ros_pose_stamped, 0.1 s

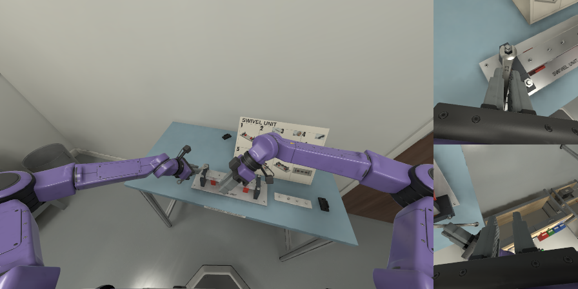R 388 -20 1084, -26 63 -73, -94 1 34, 24. L 539 104 969, 44 -49 -75, -78 -62 -5, 13. Base. Camera 131 1 1553, 71 1 -71, 1 -100 0
right_pose: {position: {x: 0.3878, y: -0.0202, z: 1.0843}, orientation: {x: -0.612, y: 0.700, z: 0.349, w: 0.118}}
right_gripper: {position: 0.0239}
left_pose: {position: {x: 0.5389, y: 0.1039, z: 0.9691}, orientation: {x: 0.840, y: -0.412, z: 0.327, w: 0.132}}
left_gripper: {position: 0.0129}
base: {forward: 0.0000, left: 0.0000, turn_left: 0.000}

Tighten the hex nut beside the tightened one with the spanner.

right_pose: {position: {x: 0.3879, y: -0.0203, z: 1.0843}, orientation: {x: -0.612, y: 0.700, z: 0.349, w: 0.118}}
left_pose: {position: {x: 0.5426, y: 0.1066, z: 0.9668}, orientation: {x: 0.830, y: -0.425, z: 0.322, w: 0.164}}
left_gripper: {position: 0.0000}
base: {forward: 0.0001, left: 0.0000, turn_left: -0.001}
